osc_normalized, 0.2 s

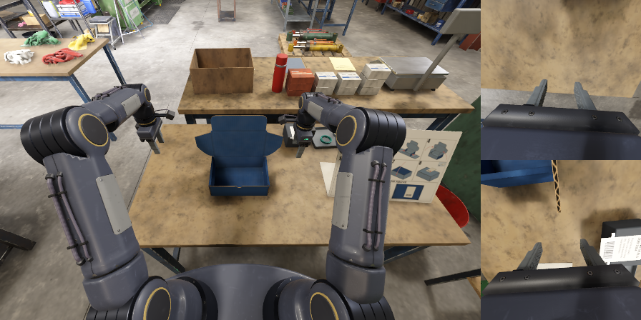R 617 -242 136, 0 0 -100, 100 -1 0, 71. L 591 326 180, 0 -1 -100, -100 1 0, 50. Base. Head 0 50. Camera 50 1 737, 64 0 -77, 0 -100 0

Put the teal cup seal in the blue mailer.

[-0.003, 0.006, 0.003, 0.000, 0.000, 0.000, -0.30, -0.003, 0.006, -0.001, 0.000, 0.000, 0.000, 0.09, 0.065, -0.085, 0.021, 0.000, 0.000]
